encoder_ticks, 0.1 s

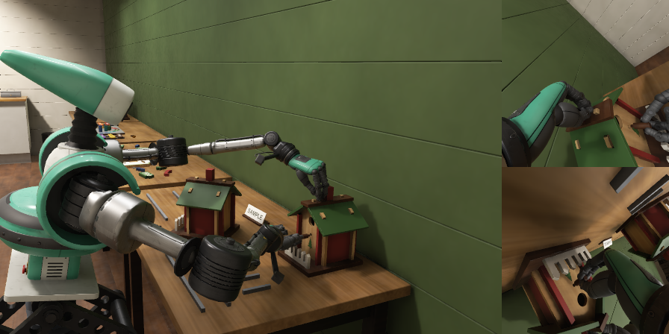R joints 78 50 -88 103 17 -13 -56, 639 -68 86, 98 17 -2, -16 85 -50, 0, tips 14 41 123, 24 51 124, 6 61 128, -10 43 56, -22 42 51. L joints 98 13 -75 51 106 -46 -47, 709 -60 207, 34 -24 -91, -28 90 -34, 0, tips 15 -47 123, 24 -50 124, 8 -53 125, -10 -43 56, -22 -42 51. Torso joints 195. Base. Camera -1 -1081 576, 42 88 -23, 91 -42 2
2931,2621,1051,3221,2243,1904,1409,0,14,41,123,24,51,124,6,61,128,-10,43,56,-22,42,51,3163,2193,1192,2627,3250,1524,1513,0,15,-47,123,24,-50,124,8,-53,125,-10,-43,56,-22,-42,51,195,0,0,2048

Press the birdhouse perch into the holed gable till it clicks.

2943,2613,1042,3205,2252,1912,1408,0,16,49,120,24,51,124,6,50,123,-10,43,56,-22,41,51,3152,2179,1186,2606,3248,1521,1497,0,18,-70,111,21,-40,120,5,-40,118,-10,-42,56,-21,-42,51,194,0,0,2048
